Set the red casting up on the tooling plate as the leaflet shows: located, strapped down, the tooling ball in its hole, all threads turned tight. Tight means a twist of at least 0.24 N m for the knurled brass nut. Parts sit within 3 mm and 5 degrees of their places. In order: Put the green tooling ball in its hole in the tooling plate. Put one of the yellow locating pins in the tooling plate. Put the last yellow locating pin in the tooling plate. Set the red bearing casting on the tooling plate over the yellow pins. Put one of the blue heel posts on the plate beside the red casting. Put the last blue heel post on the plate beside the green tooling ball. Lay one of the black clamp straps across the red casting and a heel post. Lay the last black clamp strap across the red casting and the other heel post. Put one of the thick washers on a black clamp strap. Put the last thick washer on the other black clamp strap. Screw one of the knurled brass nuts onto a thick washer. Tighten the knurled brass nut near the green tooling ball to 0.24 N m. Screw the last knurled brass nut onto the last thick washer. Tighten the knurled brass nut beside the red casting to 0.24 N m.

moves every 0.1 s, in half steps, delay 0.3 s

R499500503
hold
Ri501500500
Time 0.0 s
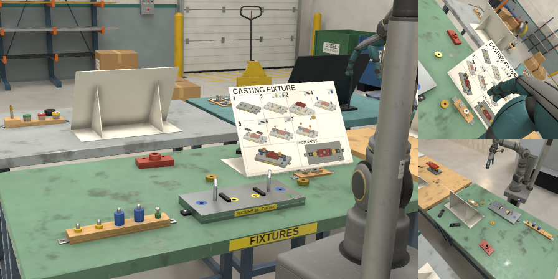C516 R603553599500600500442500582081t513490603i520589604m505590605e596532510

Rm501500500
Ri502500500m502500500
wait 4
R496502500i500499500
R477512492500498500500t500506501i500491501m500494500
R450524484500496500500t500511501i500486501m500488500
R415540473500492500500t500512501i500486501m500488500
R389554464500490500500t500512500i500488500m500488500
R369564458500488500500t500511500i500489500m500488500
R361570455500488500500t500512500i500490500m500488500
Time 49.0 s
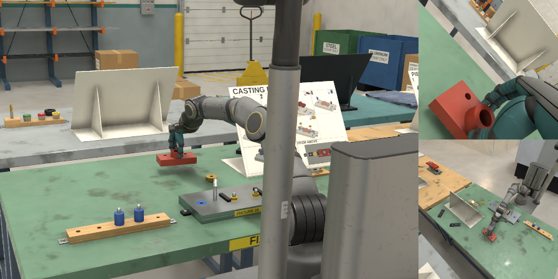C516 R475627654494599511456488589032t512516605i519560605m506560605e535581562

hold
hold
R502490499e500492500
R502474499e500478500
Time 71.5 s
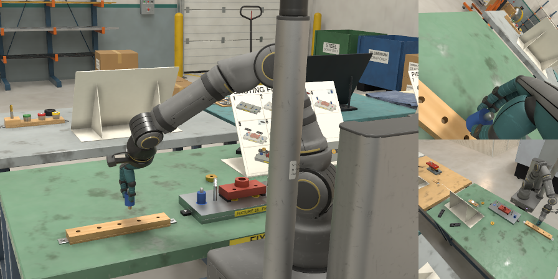C516 R455620548500600500461500592017t512523604i520552606m506553605e536536513

R632464575499528498500
R632464575499528498500
R630464575499528498500
R630462575500528500500
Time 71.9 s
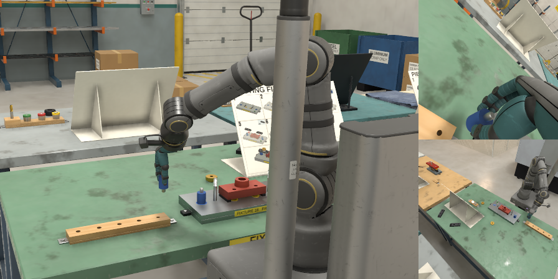C516 R475614559499600500476499597017t512523604i520552606m506553605e550533507

R630462575500528500500
R630462575500528500500
R632464575500528500500
R632466575500528500500
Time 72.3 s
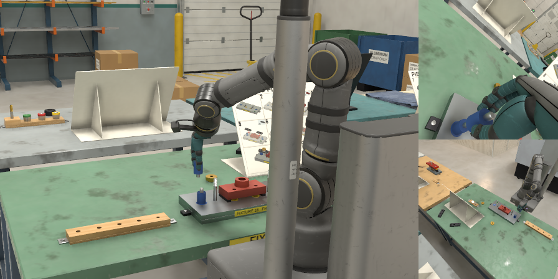C516 R496608571499600500491500600017t512523604i520552606m506553605e560533501

R632468576500528500500
R630476577502528499500
R630494577501528497500
R627518574501528497500
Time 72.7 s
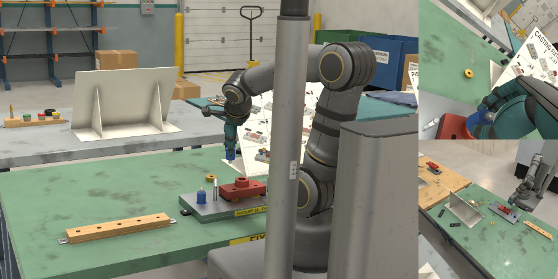C516 R518602584498600500507500600017t512523604i520552606m506553605e564534497

R612554565499524498500
R595588555502520499500
R567614539502514499500t503516495
R543624525502510499500
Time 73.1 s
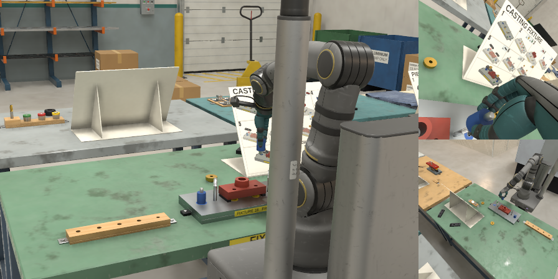C516 R539600596499600500522500598017t512523604i520552606m506553605e563533499

R521610513
R507584506
R501550502
hold
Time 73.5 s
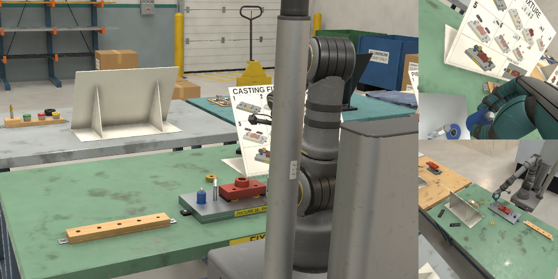C516 R552616603499600501532500595017t513523604i520552606m506553605e557533509

R500508500
hold
hold
R498500501
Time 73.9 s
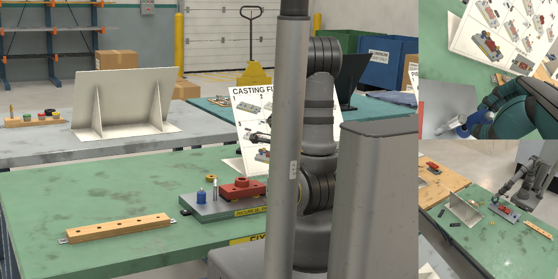C516 R553627604499600501532499595017t513523604i520552606m506553605e554533515

hold
hold
hold
hold
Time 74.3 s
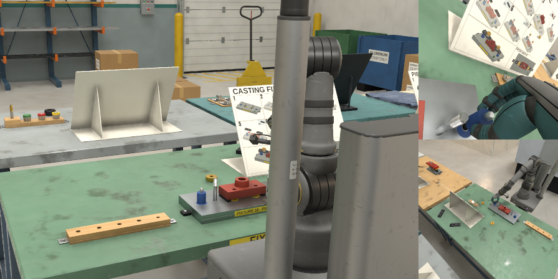C516 R553627604499600501532499595017t513523604i520552606m506553605e554533515

R501502502
R501504502
R501506502
R501508502
R500510500
R500512500
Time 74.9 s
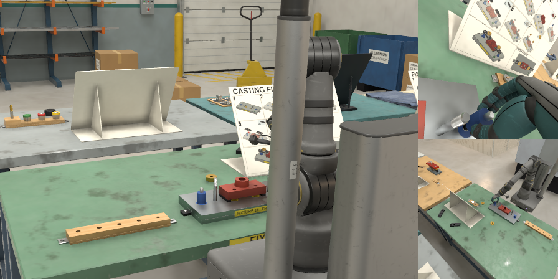C516 R553628604499600501532499595017t513523604i520552606m506553605e553533516

hold
hold
hold
hold
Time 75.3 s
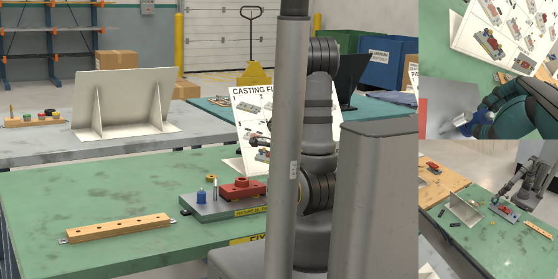C516 R553629604499600501532499595017t513523604i520552606m506553605e553533517

hold
hold
hold
R500502500
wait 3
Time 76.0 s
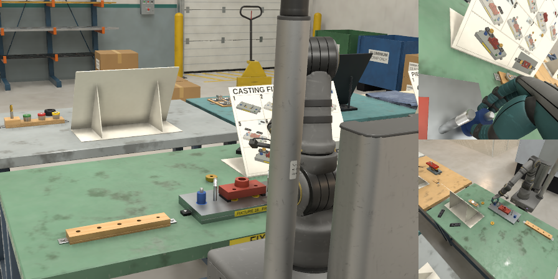C516 R553630604499600501532499595017t513523604i520552606m506553605e553534517

hold
R501506502t501508498i500496499m499496499
R501510502t501500500i500499500m500499500
R500510500t500499500i500501500m500501500
Rt500499500i499502500m501502500
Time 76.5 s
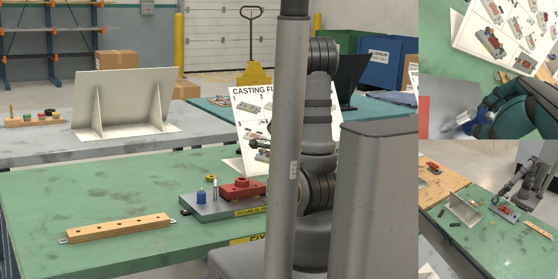C516 R553630604499600501532499595017t513523604i520552606m506553605e553534517

Rt500499500i499502500m500503500
Rt500498500i500503500m500503500
Rt500492500i500511499m500509499
R501500502t499494500i500509499m500508500
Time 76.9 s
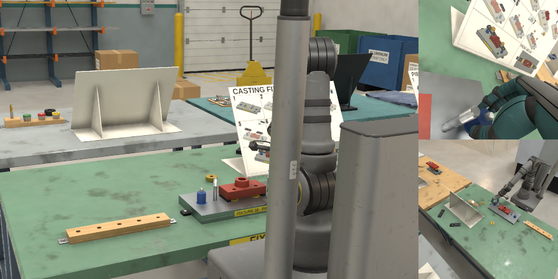C516 R553632604499600501532499595021t513521604i520554606m506554606e552534518

Rt499497500
hold
R501486502
R501460502
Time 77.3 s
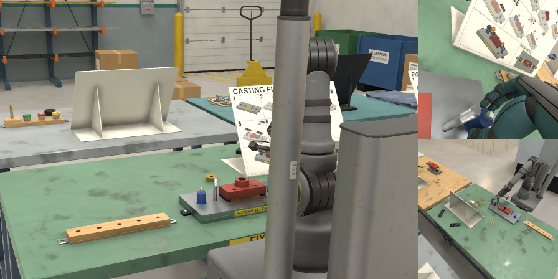C516 R553632604499600501532499595034t513515604i520562605m506562605e552534518

R497426508501502502500
R489394520502508504500
R471388545504516509500
R449402574507528517500
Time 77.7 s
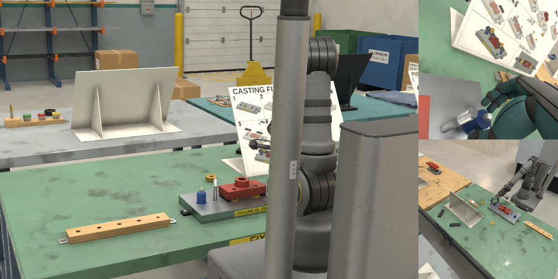C516 R553630604499600501532499595036t513515604i520564605m506564605e553533517

R428432596512536523500
R411460607515544526500
R403480609519546524500e431526583
R394492604521548524500
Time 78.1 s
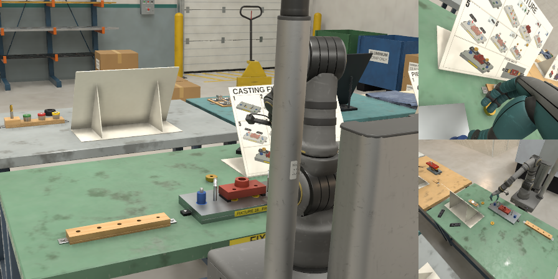C516 R549613610495600504540499592036t512515604i520564605m506564606e554533513

R389500597525548522500
R384504590526548521500
R377506583528548521500
R372506576529548518500
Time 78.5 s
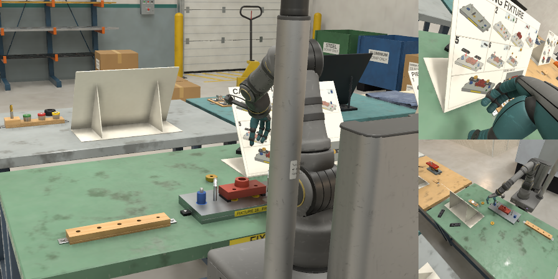C516 R534608627483597515562499579036t512515604i520564605m506564606e545536526

R368506569530546515500
R369506560530544514500
R383504547526538511500
R405504532521530508500
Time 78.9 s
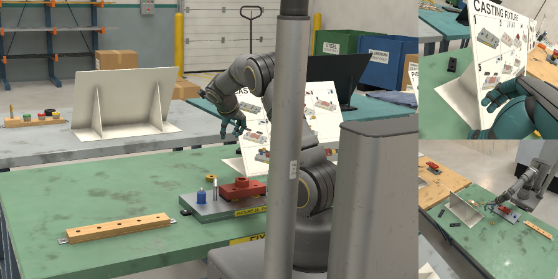C516 R514608642479592534581497558036t512515604i520564605m506564606e530546538

R436502518515520505500
R465500510
hold
hold
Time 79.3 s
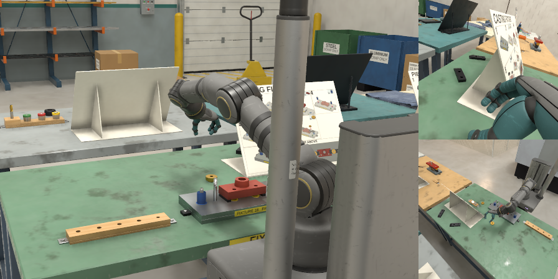C516 R494609651484585551593495538036t512515604i520564605m506564606e517564547

hold
hold
hold
hold
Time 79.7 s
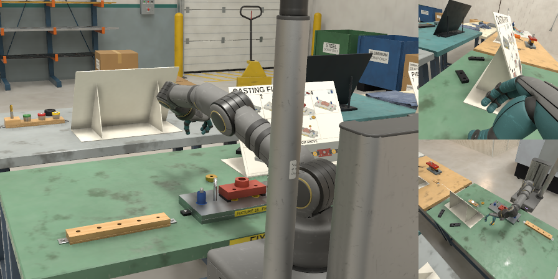C516 R490609652485583555594495533036t512515604i520564605m506564606e514570549

hold
R502498499
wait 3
R503504501
R503516501e502514499
R503534501e500530500
R502552499e499544498
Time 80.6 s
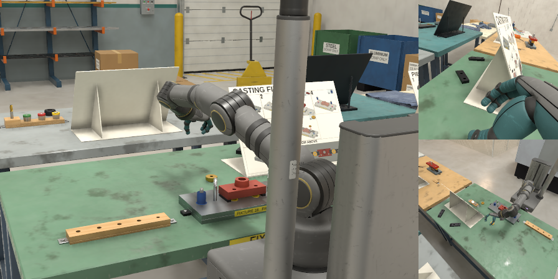C516 R490609652485582555594495533036t512515604i520564605m506564606e514570549

R500558500e499550498
R500554500e499550498
R500548500e500548500
R502546499e500546500
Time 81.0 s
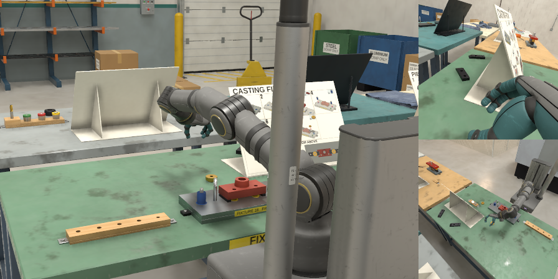C516 R490613652485582555594495533036t512515604i520564605m506564606e514573549

R502546499e502548499
R503546501e502550499
R503536501e502548499
hold
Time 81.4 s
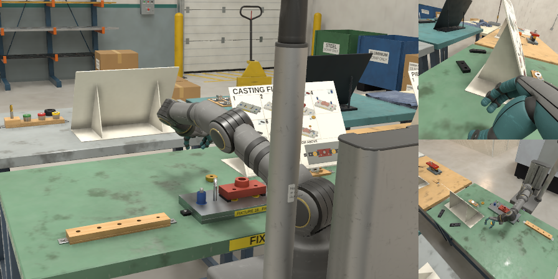C516 R490622652485582555594495533036t512515604i520564605m506564606e514581549

hold
hold
hold
R500500500
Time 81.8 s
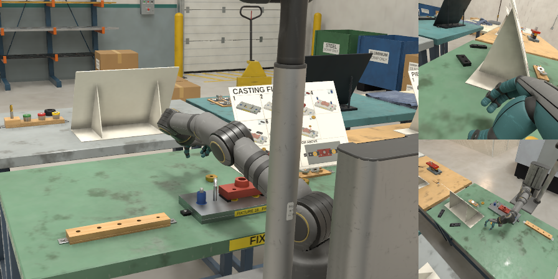C516 R490629652485583555594495533036t512515604i520564605m506564606e514589549

B507497500
B520492500
B535487500
B545483500
B548482500
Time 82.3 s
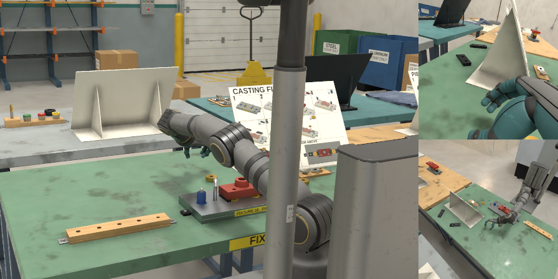C516 R490628652485582555594495533036t512515604i520564605m506564606e514589550

B543484500
B532488500
B517494500
hold
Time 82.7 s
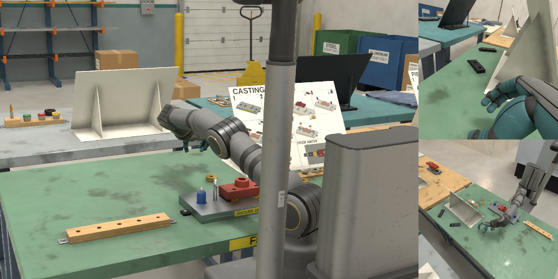C516 R488629671485583554594495533036t512515604i520564605m506564606e513589568

hold
hold
hold
hold
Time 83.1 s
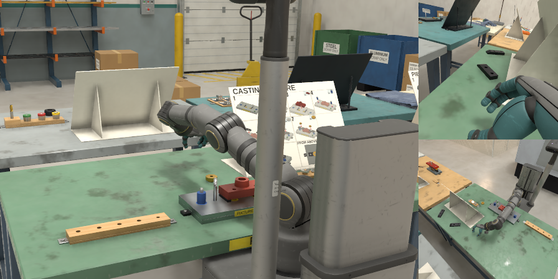C516 R487629681485583554594495533036t512515604i520564605m506564606e511589577

hold
Rt502500500i500501500
Rt520510499i501513500m500507501
Rt539528490i502535493m500528501
Rt542546476i502544485m499547494
Rt523555465i501538481m498550484
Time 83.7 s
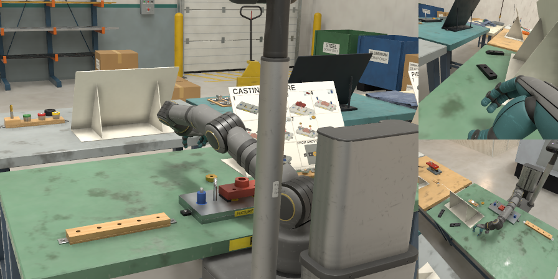C516 R487629680485582555594495533036t513515604i520564605m506564606e511589577

Rt496549465m498538479
Rt488531477i500509492m499520484
Rt494511491m499508492
Rt495500502i501497503m500487510
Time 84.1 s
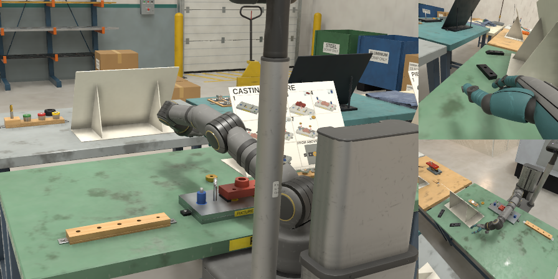C516 R487629680485582555594495533039t560556585i522608593m505609602e511589577

Rt494492511i502489509m500441519
Rt487486514i502484512m501411491
Rt481484512i501481512m501426458
Rt483488506m501463450
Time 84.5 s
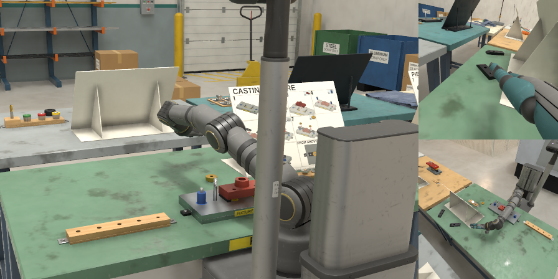C516 R487629680485582555594495533023t551585564i522616586m504625589e511589577

Rt489495501i500491504
Rt496497500i500496502
Rt499498501m500500496
R509500505
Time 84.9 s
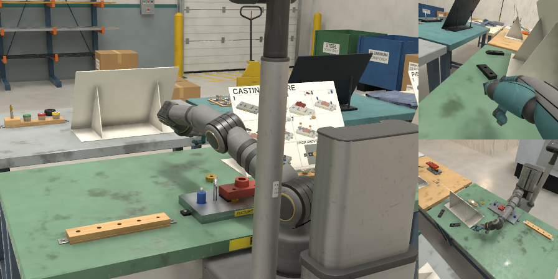C516 R487629680485582555594495533000t531569579i524596600m505534565e511589577

R526506520
R549512540t500499500
R577522559
R593528571
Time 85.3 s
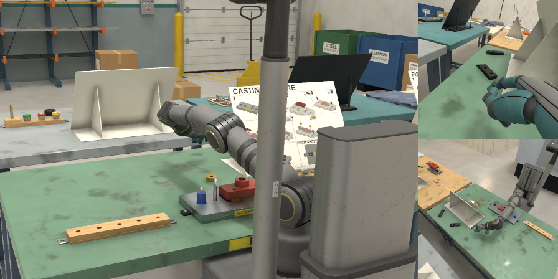C516 R487629680485582555594495533000t527566579i524592602m504534554e512589577

R602532572
R601532568
R593530556
R580528546
